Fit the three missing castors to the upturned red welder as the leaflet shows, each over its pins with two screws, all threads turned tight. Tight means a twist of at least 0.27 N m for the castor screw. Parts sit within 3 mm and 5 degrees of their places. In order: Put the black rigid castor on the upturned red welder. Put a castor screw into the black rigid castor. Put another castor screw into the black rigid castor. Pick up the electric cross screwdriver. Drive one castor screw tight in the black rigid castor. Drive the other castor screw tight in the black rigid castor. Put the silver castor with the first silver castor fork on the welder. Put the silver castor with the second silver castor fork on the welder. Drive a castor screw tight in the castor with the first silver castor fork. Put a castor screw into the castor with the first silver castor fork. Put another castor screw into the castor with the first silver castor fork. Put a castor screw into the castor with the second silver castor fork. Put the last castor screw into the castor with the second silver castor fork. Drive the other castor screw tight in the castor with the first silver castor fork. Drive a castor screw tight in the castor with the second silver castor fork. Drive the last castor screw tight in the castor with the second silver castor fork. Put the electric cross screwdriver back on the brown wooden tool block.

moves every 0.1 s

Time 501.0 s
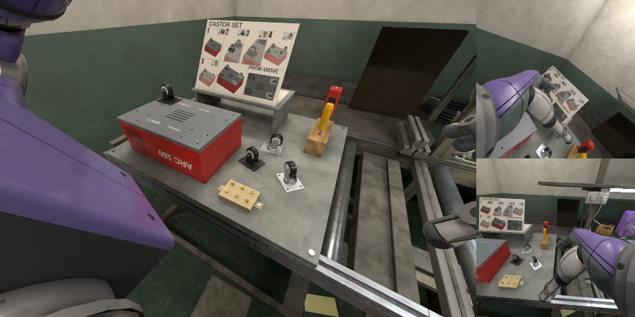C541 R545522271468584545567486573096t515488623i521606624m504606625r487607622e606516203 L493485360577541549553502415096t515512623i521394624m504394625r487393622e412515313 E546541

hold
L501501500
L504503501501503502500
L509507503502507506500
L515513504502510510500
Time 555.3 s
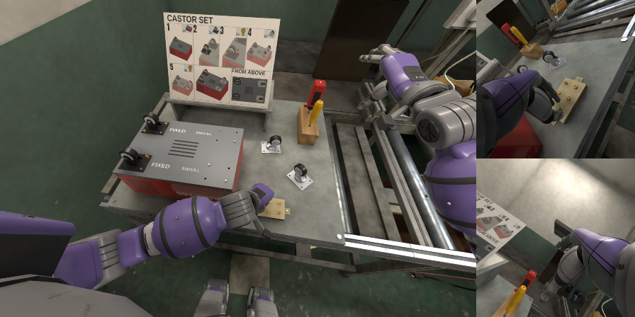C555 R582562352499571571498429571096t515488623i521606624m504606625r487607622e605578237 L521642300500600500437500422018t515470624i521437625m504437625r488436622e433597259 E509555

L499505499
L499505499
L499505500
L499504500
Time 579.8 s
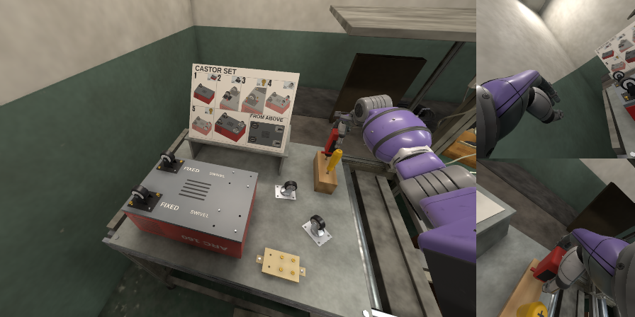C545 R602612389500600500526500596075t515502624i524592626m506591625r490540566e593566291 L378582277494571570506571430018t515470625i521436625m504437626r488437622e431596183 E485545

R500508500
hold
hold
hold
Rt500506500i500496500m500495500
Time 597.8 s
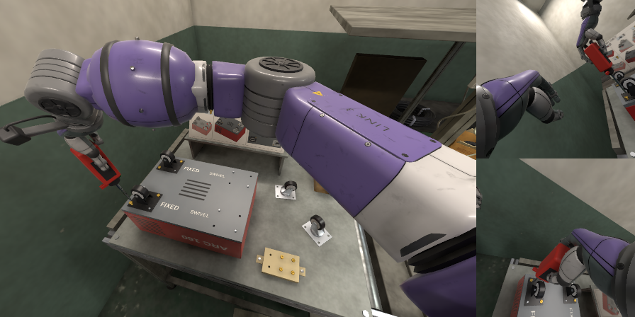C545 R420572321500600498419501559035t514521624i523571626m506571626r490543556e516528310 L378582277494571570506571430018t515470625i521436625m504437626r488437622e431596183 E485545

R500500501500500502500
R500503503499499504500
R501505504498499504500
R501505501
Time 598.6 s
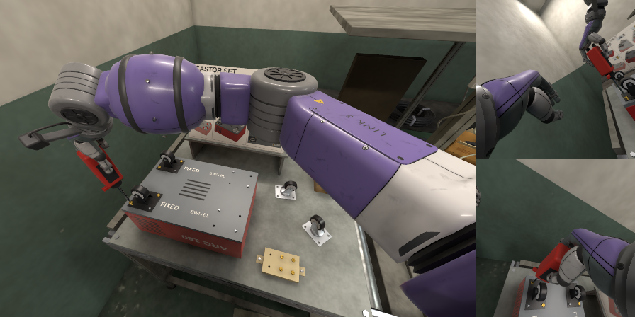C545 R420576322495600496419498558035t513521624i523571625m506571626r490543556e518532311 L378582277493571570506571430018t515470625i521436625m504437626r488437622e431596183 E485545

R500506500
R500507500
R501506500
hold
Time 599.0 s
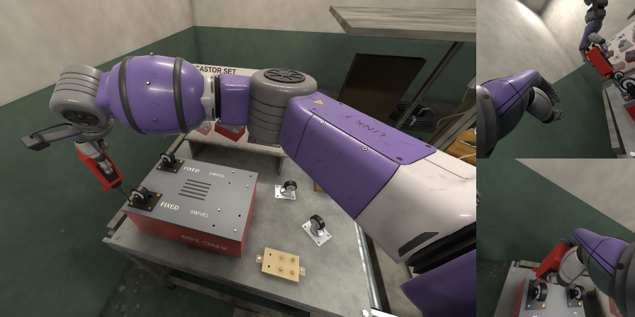C545 R420576322495600496418498558035t514521624i523571625m506571625r490543556e518532311 L377582277493571570506571430018t515470625i521436625m504437626r488437622e430596183 E485545

hold
R500505500
hold
hold
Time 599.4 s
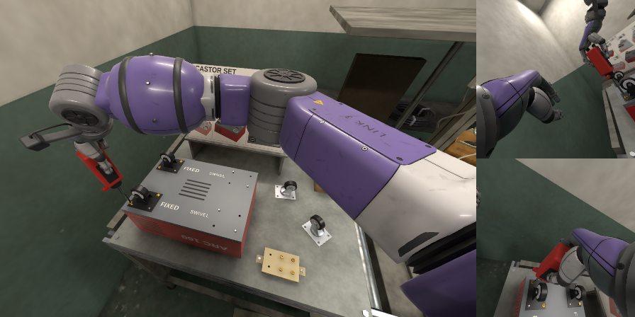C545 R420576322495600496418498558035t514521624i523571625m506571625r490543556e518532311 L377582277494571570506571430018t515470625i521436625m504437626r488437622e431596183 E485545

hold
hold
hold
hold
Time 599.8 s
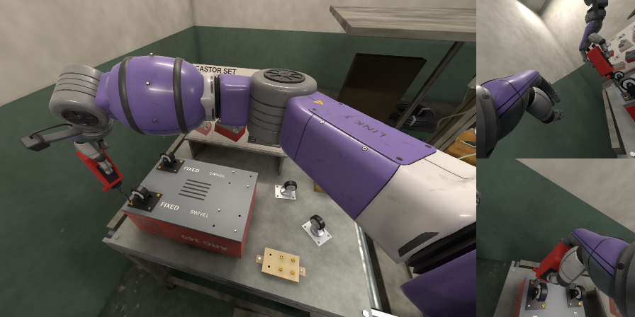C545 R420576322495600496418498558035t514521624i523571625m506571625r490543556e518532311 L377582277493571570506571430018t515470625i521436625m504437626r488437622e430596183 E485545

R501505500
hold
Rt505539485
R500505500
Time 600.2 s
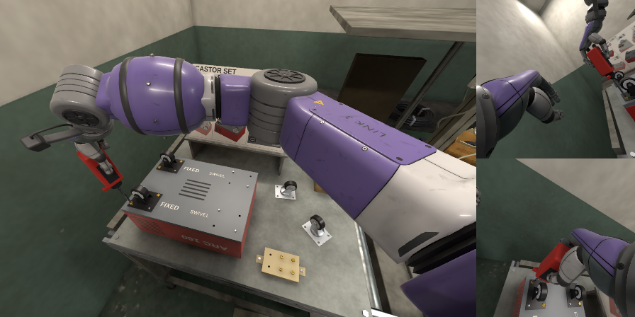C545 R420577322495600496418498558035t514521624i523571625m506571625r490543556e518532311 L377582277493571570506571430018t515470625i521436625m504437626r488437622e430596183 E485545

hold
hold
hold
hold
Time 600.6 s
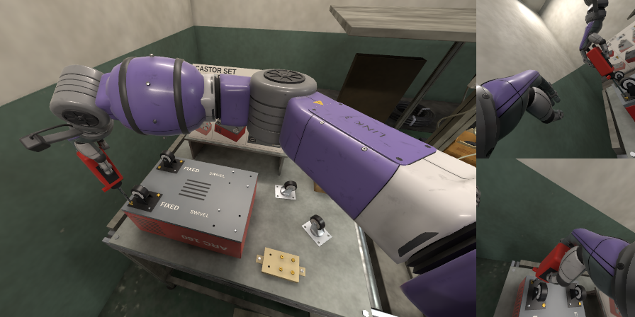C545 R420577322495600496418498558035t514521624i523571625m506571625r490543556e518532311 L377582277493571570506571430018t515470625i521436625m504437626r488437622e430596183 E485545

R500505500
hold
R501506500
hold
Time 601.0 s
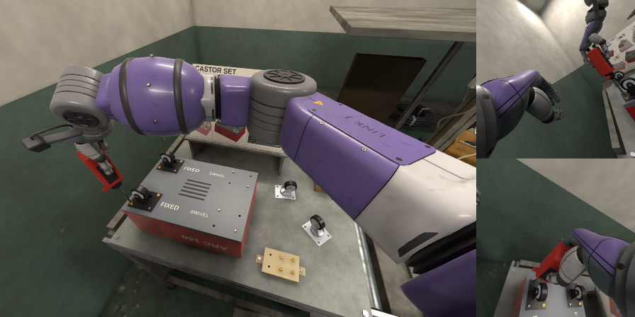C545 R420577322495600496418498558035t514521624i523571625m506571625r490543556e518532311 L377582277493571570506571430018t515470625i521436625m504437626r488437622e430596183 E485545

R501505501500501499500
hold
R500506500
hold
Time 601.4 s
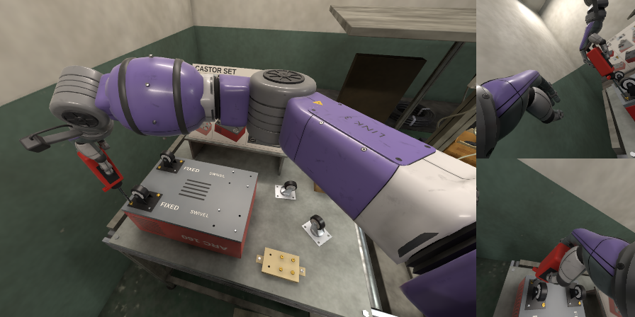C545 R420577322496600497419498558035t514521624i523571625m506571625r490543556e518532311 L377582277493571570506571430018t515470625i521436625m504437626r488437622e430596183 E485545

hold
R500505500500501500500
hold
hold
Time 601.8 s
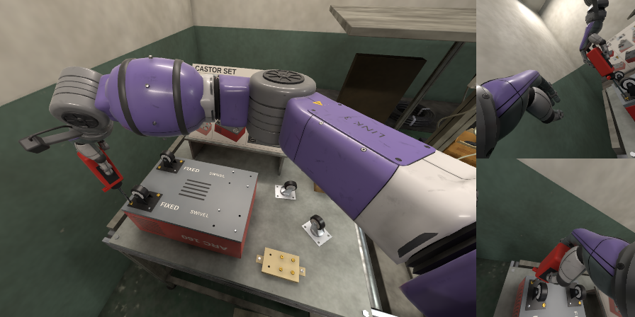C545 R420577322495600497419498559035t514521624i523571625m506571625r490543556e518532311 L377582277493571570506571430018t515470625i521436625m504437626r488437622e430596183 E485545

R501506500
hold
hold
R500505500500501499500
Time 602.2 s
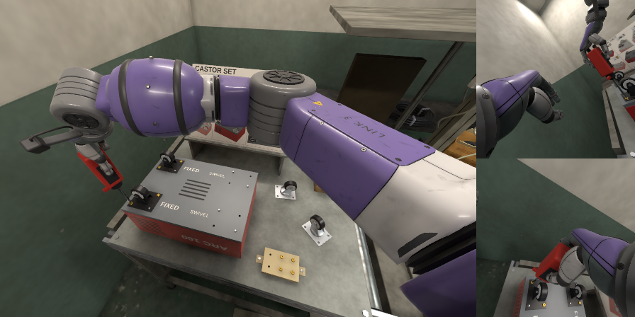C545 R420577322495600497419498559035t514521624i523571625m506571625r490543556e518532311 L377582277493571570506571430018t515470625i521436625m504437626r488437622e430596183 E485545

hold
R500506501
R501506501
R501506500499501500500
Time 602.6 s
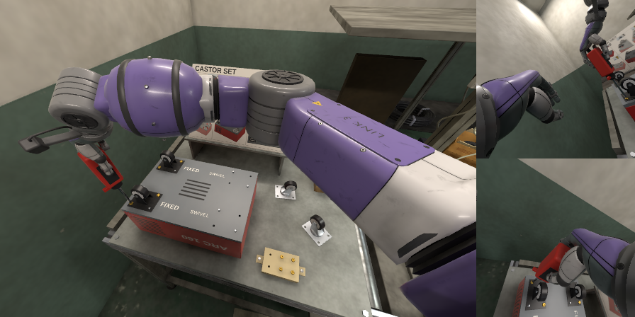C545 R420577322496600497420498560035t514521624i523571625m506571625r490543556e517532311 L377582277493571570506571430018t515470625i521436625m504437626r488437622e430596183 E485545

hold
hold
hold
hold
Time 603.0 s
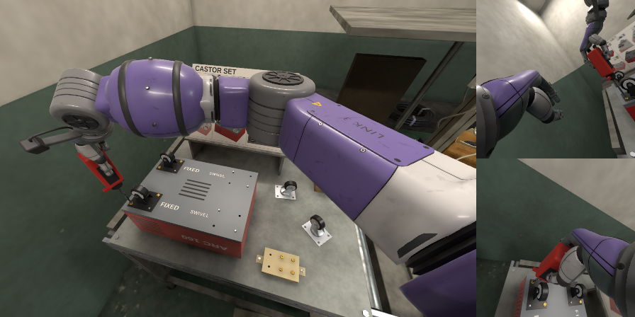C545 R420578322495600496420498560035t514521624i523571625m506571625r490543556e518533311 L377582277493571570506571430018t515470625i521436625m504437626r488437622e430596183 E485545

hold
R501505500500501499500
hold
Rt508539486
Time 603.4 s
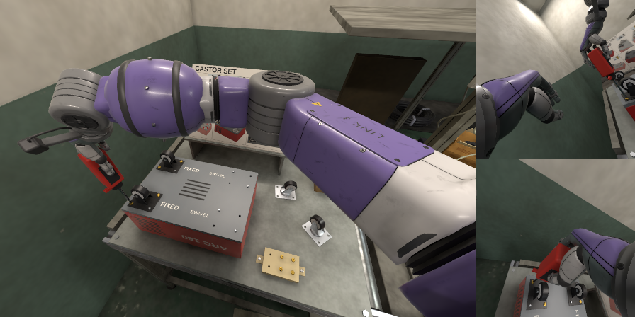C545 R420578322495600496420499560035t511521624i523570625m506572625r490543556e518533311 L377582277493571570506571430018t515470625i521436625m504437626r488437622e431596183 E485545

R501505501
R501506501
Rt512540485m499478491
R502506502501503499500
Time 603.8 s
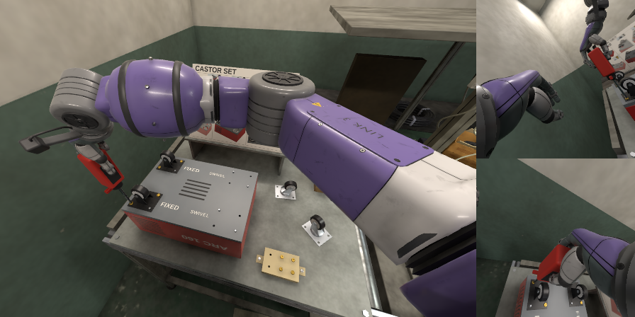C545 R420578321495600496419499559035t508520624i524568625m508572625r489544556e518533311 L377582277493571570506571430018t515470625i521436625m504437626r488437622e430596183 E485545

Rt515540485i497483494
R500499500500500500500
Rt516541485i497483495
hold
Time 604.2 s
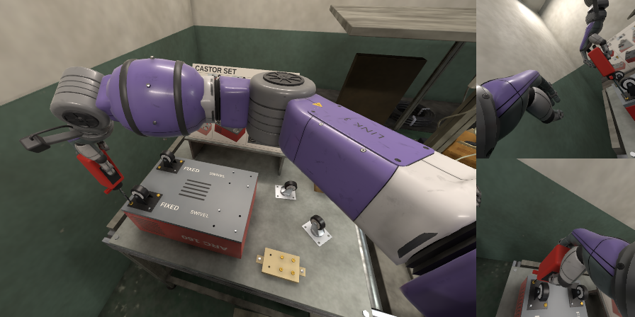C545 R420577321495600495419499558035t509520624i524568625m509572625r490544556e518533311 L378582277494571570506571430018t515470625i521436625m504437626r488437622e431596183 E485545

R500500501t517541484m497478491
hold
R500500501500500500500t518538486i497484495m497480492r500500499
R499500501500494500500t518531491i497489496m497484494
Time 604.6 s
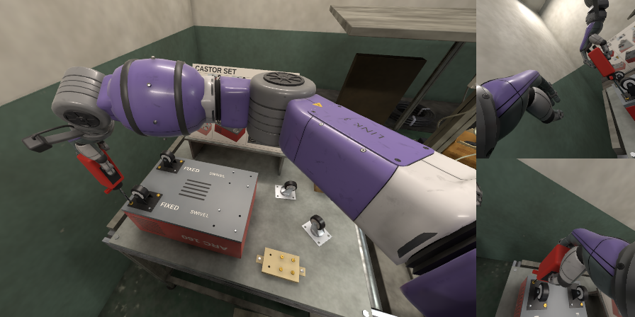C545 R420577321495600495417499556035t510520624i524568625m508572625r490544556e518533311 L378582277493571571506571430018t515470625i521436625m504437626r488437622e431596183 E485545

R499500502500487500500t516523495i498492498m497487496
R499500502500483500500t513518496i498494498m498490497e502499501
R498500502500482500500t509515498i499495499m499492498e500494500
R498500502500483500500t505513498i499495499m500494498
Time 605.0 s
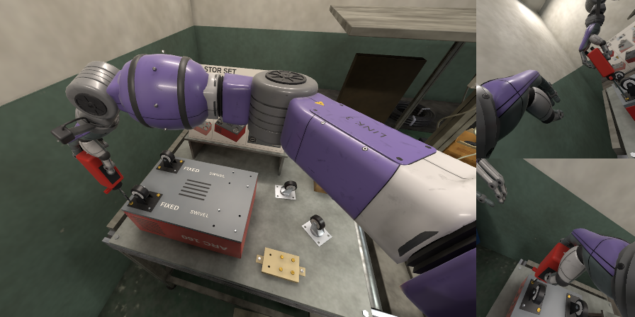C545 R420578322497600494405499532037t519518625i523571626m506570625r490544555e519533311 L377582277493571571506571430018t515470625i521436625m504437626r488437622e430596183 E485545

R498500501500484500500t502511499i500495499m500496499
R499500501500490500500t499510499
Rt498509499i500495499m500497499r500499501
Rt498508499r500499502
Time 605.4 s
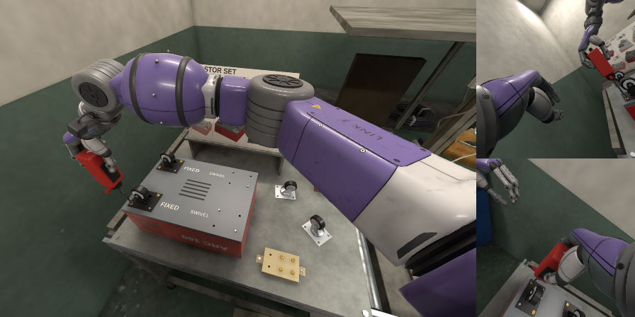C545 R419577323498600494402499520038t518518625i523572626m506571625r490543556e517534311 L377582277493571570506571430018t515470625i521436625m504437626r488437622e431596183 E485545

Ri500496499m500497499
Rt498511498i500494499m500496499r500499502
Rt499524494i499489497m500490497r500499502
Rt501537488i498482495m500484494r500500501
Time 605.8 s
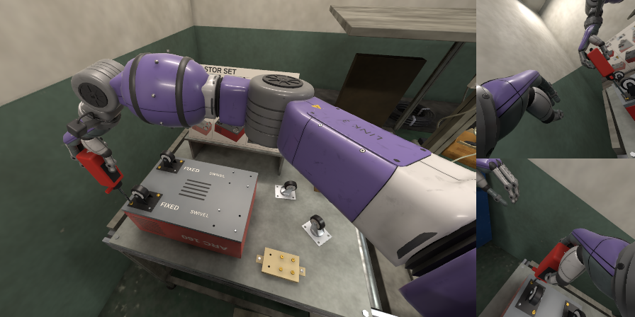C545 R419578322498600494402499520036t517520625i523571625m506571626r490542559e517534311 L377582277493571570506571430018t515470625i521436625m504437626r488437622e431596183 E485545

Rt502541485i498479494m499481492r500501499
R500500500500499501500m499480492r500501498
R499499499500497501500i498479494e500497501
R499498499500494500500r500500499e499494500
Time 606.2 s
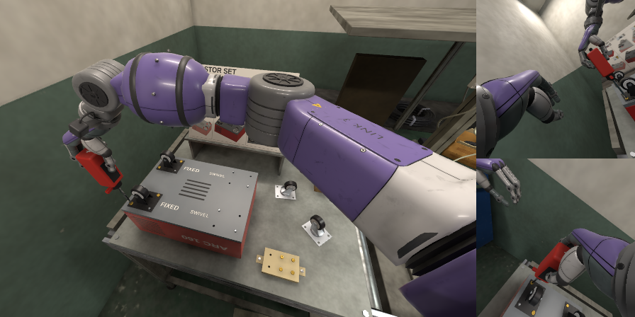C545 R419577322498600494401499517035t516520625i524571626m506571625r490543557e518533311 L378582277494571570506571430018t515470625i521436625m504437626r488437622e431596183 E485545

R499492500500492501500e497492499
R499483500500491501500e497490499
R498465498500494501500e496481499
R500451497e498467498
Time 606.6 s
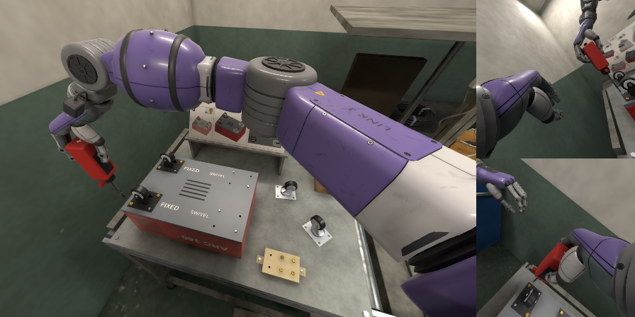C545 R419567322498600494400498507035t517520625i524571626m506570626r490543557e516528310 L378582277493571571506571430018t515470625i521436625m504437626r488437622e431596183 E485545

R505453499500500500500e503467499
R509456505500502501500e509473501
R519463514501505503500t503540484r500501499e521481506
R529468521502507504500e533486510
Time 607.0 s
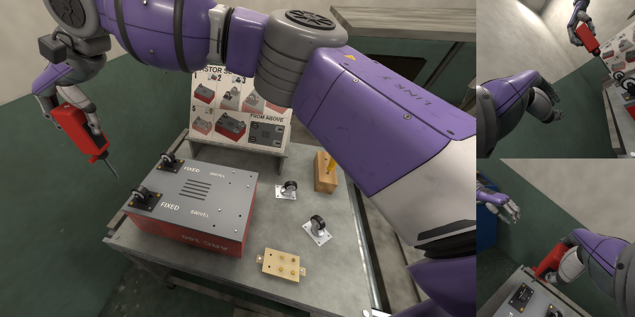C545 R425549326494600496401495512035t517520625i524571626m506570626r490543556e521516311 L378582277494571571506571430018t515470625i521436625m504437626r488437622e431596183 E485545

R535477526502508504500e539491510
R538486529502509504500e541496510
R538492529503508505500e541503508
R540497531502508504500e541509507
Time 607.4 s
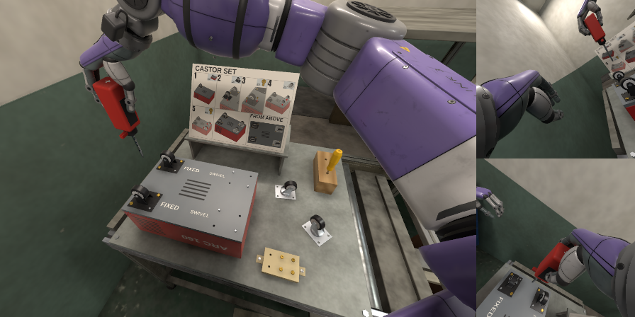C545 R441544338487599501404487524035t517520624i524571626m506570626r490544556e539515316 L377582277494571571506571430018t515470625i521436625m504437626r488437622e431596183 E485545

R539499530502508504500e539508504
R540500531502508504500t504540485e538507502
R540498530503508504500e537505499
R539500530502508504500e534506498
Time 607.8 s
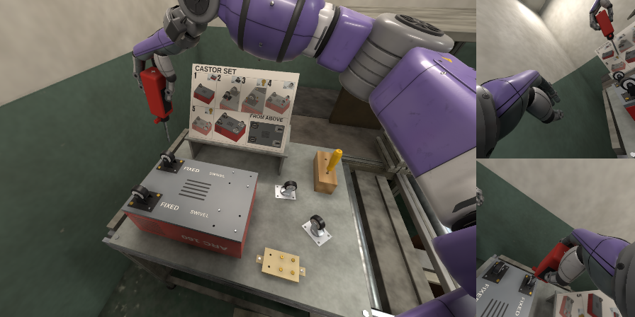C545 R458544352481598506408480535035t518520625i524571626m506570626r490544556e556518317 L377582277494571571506571430018t515470625i521436625m504437626r488437622e431596183 E485545

R539500530502508504500e533507497
R539499530502508504500e531507495
R539498529503508504500e529506494
R538498529503508504500e526506493
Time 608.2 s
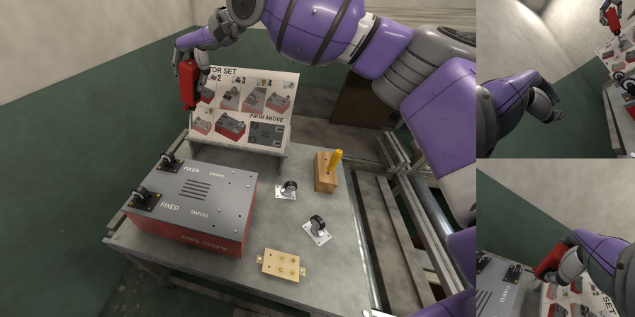C545 R475544365476596513415473545035t518520625i524571626m506570626r490544556e569521314 L378582277494571570506571430018t515470625i521436625m504437626r488437622e431596183 E485545

R536499528502507504500e522506493
R532495525502507504500
R528497520502506502500
R523497517502505502500
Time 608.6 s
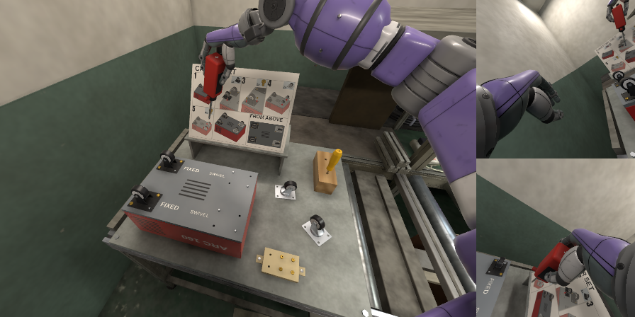C545 R489543376473595518421468552035t518520625i524571626m506570626r490544556e578523312 L377582277494571570506571430018t515470625i521436625m504437626r488437622e431596183 E485545

R517496513501504502500
R512497509501502501500
R506498505501501501500
hold
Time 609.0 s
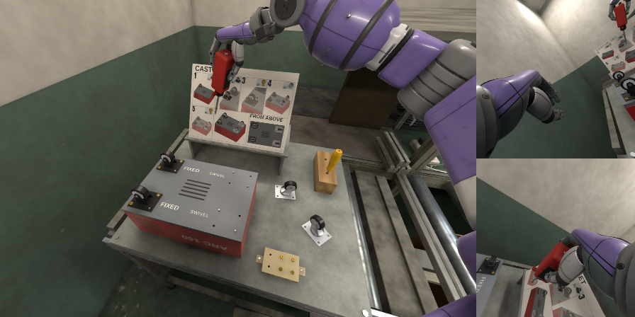C545 R493542379472594520423465554035t518520625i524571626m506570626r490544556e580524311 L377582277494571570506571430018t515470625i521436625m504437626r488437622e431596183 E485545

hold
hold
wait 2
B500498499
B499495496
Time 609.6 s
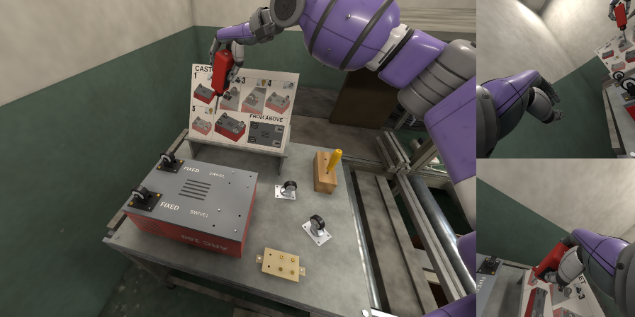C545 R493542379472594520423465554035t518520625i524571626m506570626r490544556e580524311 L378582277494571570506571430018t515470625i521436625m504437626r488437622e431596183 E485545

B498492493
B497489491
R502498500 B496485489
B495481486
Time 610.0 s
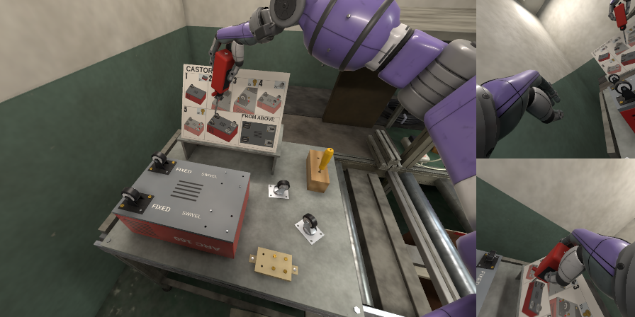C545 R493542379472594520423465554035t518520625i524571626m506570626r490544556e580524311 L378582277494571570506571430018t515470625i521436625m504437626r488437622e431596183 E485545

B494479484
B493477482
R500499499 B493474479
B492471478
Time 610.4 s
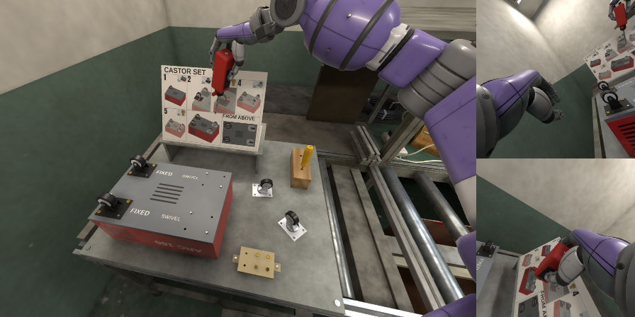C545 R493542379472594520423465554035t518520625i524571626m506570626r490544556e580524311 L378582277494571570506571430018t515470625i521436625m504437626r488437622e431596184 E485545

B492469477
B491468475
B490466473
B490464472
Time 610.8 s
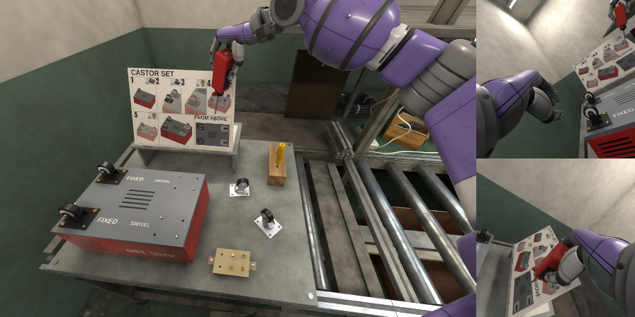C545 R493542379472594520423465554035t518520625i524571626m506570626r490544556e580524311 L378582277494571570506571430018t515470625i521436625m504437626r488437622e431596183 E485545

B490462471
B490462470
B489463471
B489462470
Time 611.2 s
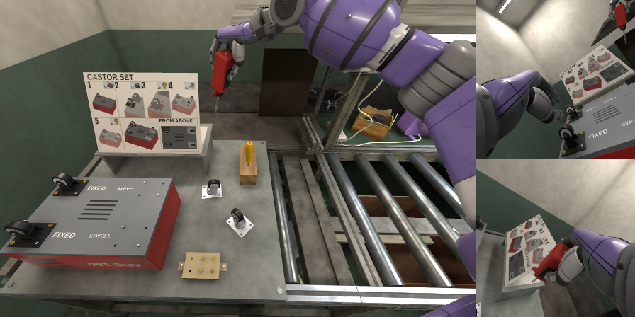C545 R493542379472594520423465554035t518520625i524571626m506570626r490544556e580524311 L377582277494571570506571429018t515470625i521436625m504437626r488437622e431596183 E485545

B489462471
Rt504540484 B490462471
B490462471
B490464472
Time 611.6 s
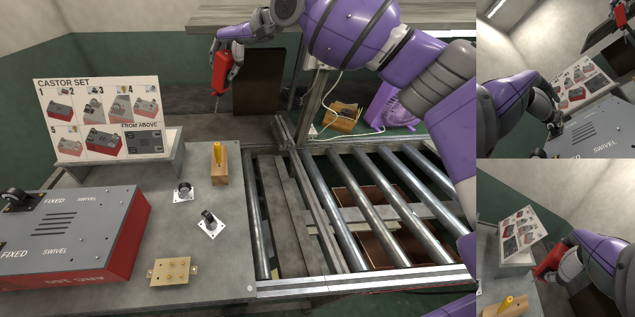C545 R493542379471594520423465554035t519520624i524571626m506570625r490544556e580524311 L377582277493571570506571430018t515470625i521436625m504437626r488437622e430596183 E485545

B490465472
B490467473
B491468475
B492470477
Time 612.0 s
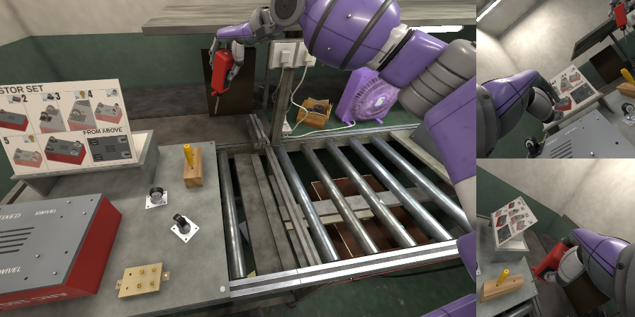C545 R493542379471594520423465554035t519520624i524571626m506570625r490544556e580524311 L377582277493571570506571430018t515470625i521436625m504437626r488437622e430596183 E485545

B493473480
B493475481
B494479483
B495481485
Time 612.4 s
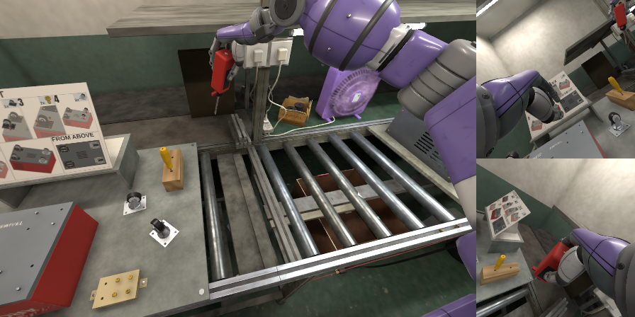C545 R493542379471594520423465554035t519520624i524571626m506570625r490544556e580524311 L377582277493571570506571430018t515470625i521436625m504437626r488437622e430596183 E485545

B496484488
B497487490
B498490492
B499494495
